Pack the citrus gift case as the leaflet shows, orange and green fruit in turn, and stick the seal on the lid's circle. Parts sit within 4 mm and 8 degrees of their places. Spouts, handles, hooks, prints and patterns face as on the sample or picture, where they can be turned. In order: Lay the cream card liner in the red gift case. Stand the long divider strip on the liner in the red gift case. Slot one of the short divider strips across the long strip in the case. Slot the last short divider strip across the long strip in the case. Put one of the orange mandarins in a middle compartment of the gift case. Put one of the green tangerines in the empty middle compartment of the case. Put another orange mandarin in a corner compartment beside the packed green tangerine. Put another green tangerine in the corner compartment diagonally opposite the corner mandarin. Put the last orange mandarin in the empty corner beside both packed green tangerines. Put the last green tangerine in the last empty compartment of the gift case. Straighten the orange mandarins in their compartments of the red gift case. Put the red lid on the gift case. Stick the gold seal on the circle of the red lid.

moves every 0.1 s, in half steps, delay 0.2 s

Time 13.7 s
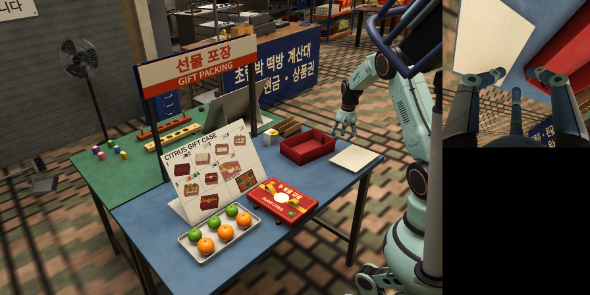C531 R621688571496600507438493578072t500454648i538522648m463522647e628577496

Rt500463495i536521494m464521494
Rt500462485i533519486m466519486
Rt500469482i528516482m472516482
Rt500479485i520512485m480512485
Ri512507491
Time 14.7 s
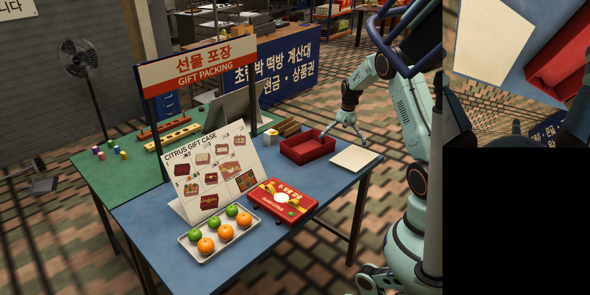C531 R622690571497600506438494578142t500391627i595555629m404555628e628577496

R526544480495498497500
R526544480495498497500
R522538483495498497500
R515528486
R512520491497500498500
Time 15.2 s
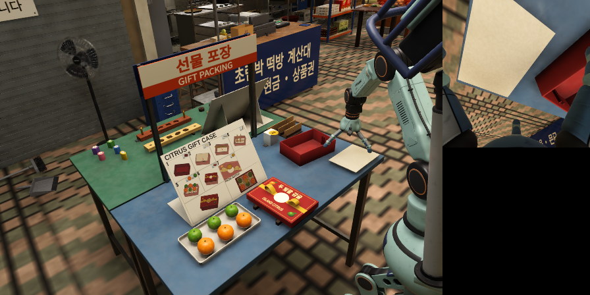C531 R628700566499600501436499577142t500391627i595555629m404555628e629580500

R507512495
hold
hold
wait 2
R500514500
R500528500
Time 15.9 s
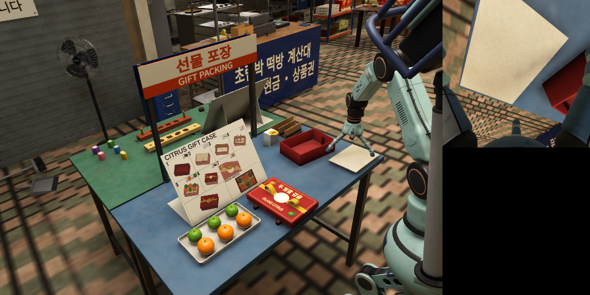C531 R629702565500600500436500577142t500391627i595555629m404555628e630581501

R500534500
R500534500
R499532497
R499528497
R500524500
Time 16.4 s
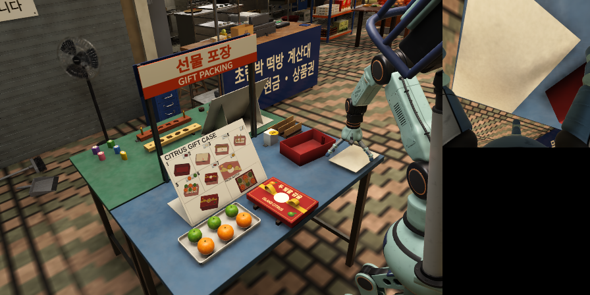C531 R629711565500600500436500577142t500391627i595555629m404555628e629586505

R500518500
R500510500
hold
hold
hold
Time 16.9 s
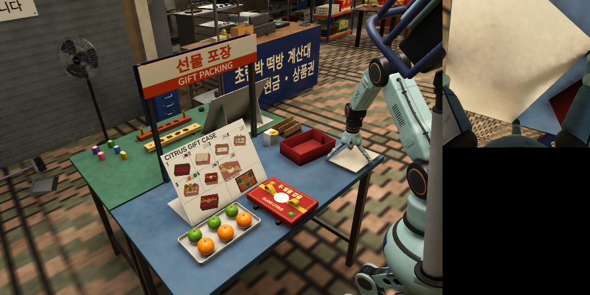C531 R629715565500600500436500577142t500391627i595555629m404555628e629588507

Rt500505504i495497504m505497504
hold
Ri495497503m505497503
Rt500499499i495497503m505497503
Ri495497503m505497503
Ri495497503m505497503
Ri495497504m505497504
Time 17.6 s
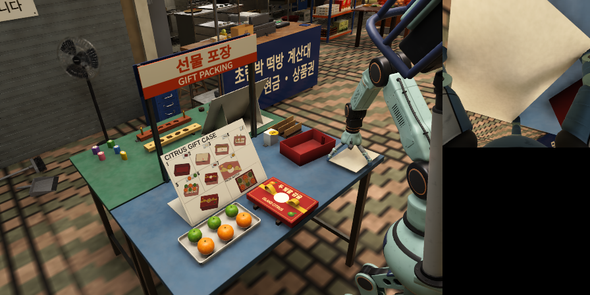C531 R629715565500600500436500577142t500392628i587551634m413551634e629588507

Ri496497504m504497504
Rt500500499
Ri495497504m504497504
Ri495496504m505496504
Ri494496505m506496505
R500502500m506496505
Ri494496505m507496505
Ri493495505m508495505
Ri492495506m508494506
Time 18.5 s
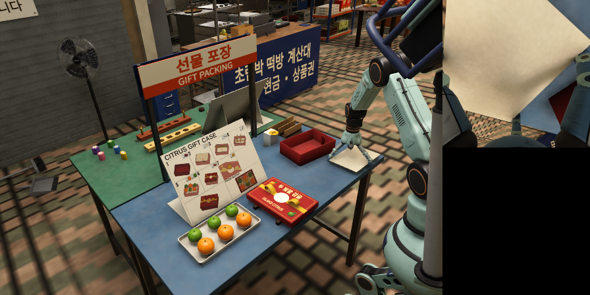C531 R629714565500600500436499577142t500392627i584549638m418549639e629587507

hold
Ri491494505
Ri490494506m509493506
Ri491494506m510493506
Ri493495505
Ri492494505
Ri491494506
hold
Rt500500501m504496503
Ri491493506
Ri490493506
Rt500501501
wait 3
Rt500503502i491494505m509494505
Rt500507504i485491507m514491507
Rt500510507i480487509m520488509
Ri480487509m519488509
hold
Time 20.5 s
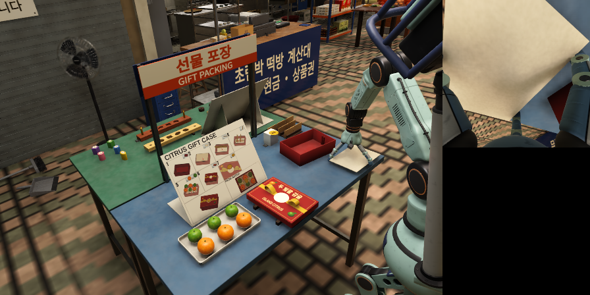C531 R629714565499600501437499577142t500391627i579547641m421547641e629587506

Rm516488507
hold
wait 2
R501500498
R501490498
R501484498
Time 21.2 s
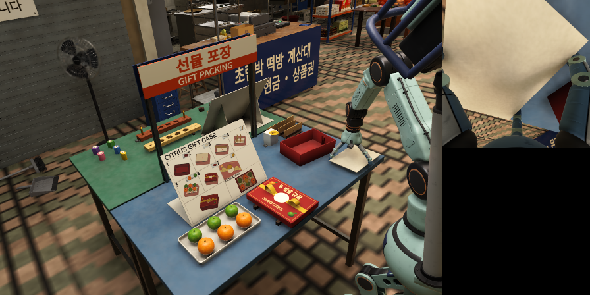C531 R629713565499600501437499577142t500391627i574546643m428545644e629586506

R500482500
R500486500
hold
hold
hold
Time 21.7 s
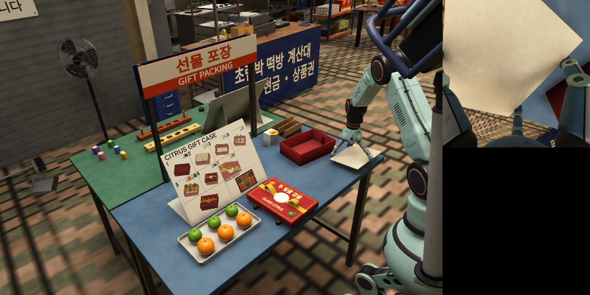C531 R629710565500600500437500577142t500391628i567544646m434544646e629585504

R500480500
R499458502
R498434503502500501500i493489504
R491418507503502502500
R471416518509504505500
R450430531516504509500
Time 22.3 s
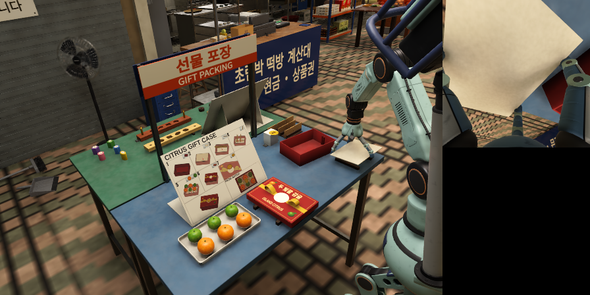C531 R629699565500600501437499577142t500391628i566544646m434544646e630578498

R433450544523506511500
R424466551526508515500
R421476551525508517500i495489503m505490503
R420478553527506518500
R418478554527506518500
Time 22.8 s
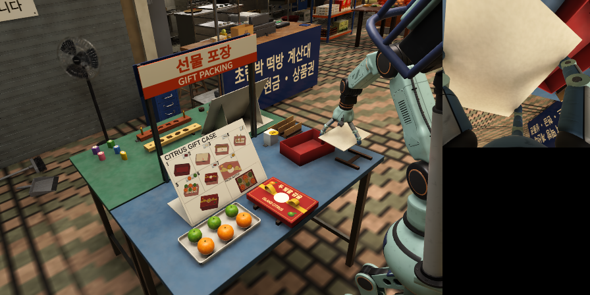C531 R610683578489597522443476579142t500391628i566544647m434544647e626575492

R418478554527508518500
R420480553524506519500
R425486549522504518500
R439502541519504516500
R459522527512504512500
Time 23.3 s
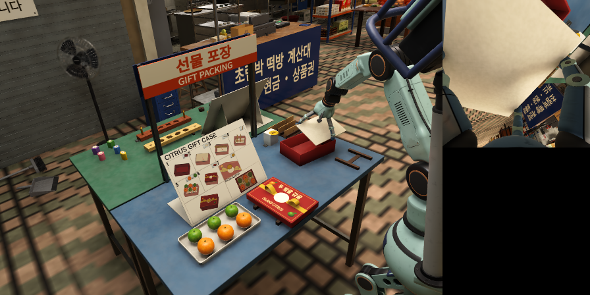C531 R588677593476587544454450573142t500391628i566544647m434544647e621577494

R478530515508502507500
R491528507i496488503m505489503
R499516502
hold
Ri493491503m506491503
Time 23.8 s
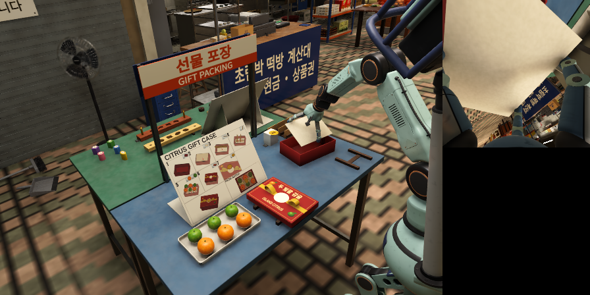C531 R582683597472582549458443571142t500391628i566544647m434543647e618581497

hold
hold
R493510496499500497500
R487522490497500494500
R486530487495500493500
R487534490497500494500
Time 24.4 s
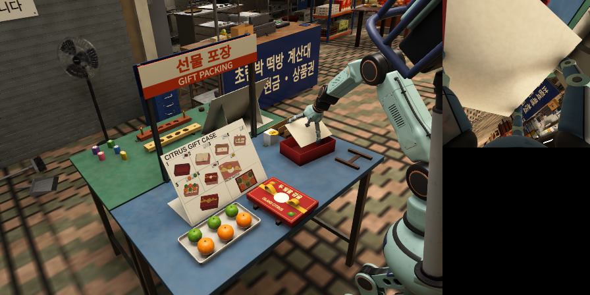C531 R581684596473583549457444571142t500391628i565544647m435544647e617582498

R492536493499500495500
R496536495500500496500
R497530498
R497524498
R495520497499500502500
